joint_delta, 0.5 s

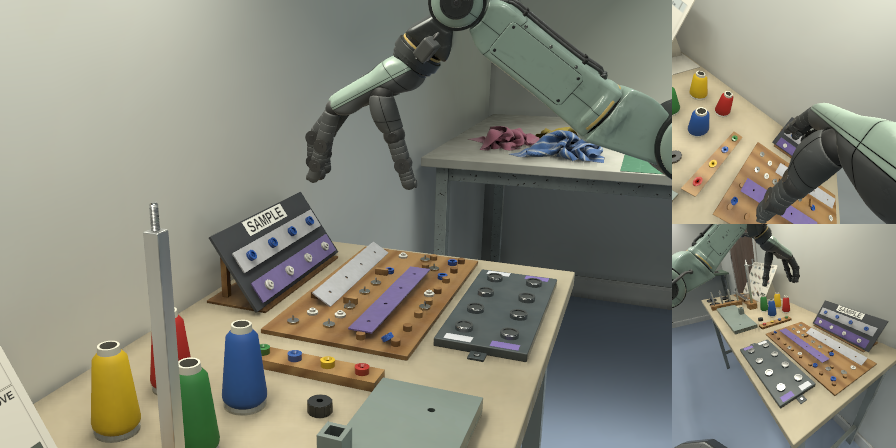R joints -16 27 100 -9 -91 13, 697 159 1060, 0 0 -100, 100 0 0, 115, tips 19 -13 148, 27 125 149, 5 126 150, -16 126 145. Torso joints 745. Camera 345 1061 1272, 38 -88 -28, -92 -39 -1

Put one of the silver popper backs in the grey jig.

R500500500500500500469i492500499m502429455r502427465
